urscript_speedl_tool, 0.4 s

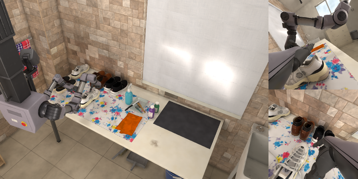R -374 1417 1702, -27 96 -3, 52 17 84, 72, tips 15 -12 123, 26 105 125, 5 44 74, -11 40 66, -27 38 59. L -583 1475 1658, 35 88 -30, -86 43 26, 28, tips 56 -104 74, 30 -141 101, 5 -153 102, -20 -145 97, -44 -122 85. Base. Camera 2333, 1 64 77, 100 -2 0

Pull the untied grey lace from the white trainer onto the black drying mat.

speedl(in_tool([0.000, 0.000, 0.000, 0.00, 0.00, 0.00]), a=5) # right
rq_move(94) # right
set_thumb([0.000, 0.023, 0.003]) # right
set_index([-0.003, -0.022, 0.003]) # right
set_middle([0.000, 0.000, 0.000]) # right
set_ring([0.000, 0.000, 0.000]) # right
set_little([0.000, 0.000, 0.000]) # right
speedl(in_tool([0.001, -0.064, 0.111, 0.00, 0.00, 0.00]), a=5) # left
rq_move(180) # left
set_thumb([0.000, 0.000, 0.000]) # left
set_index([0.000, 0.000, 0.000]) # left
set_middle([0.000, 0.000, 0.000]) # left
set_ring([0.000, 0.000, 0.000]) # left
set_little([0.000, 0.000, 0.000]) # left
set_base([0.000, 0.000, 0.000])
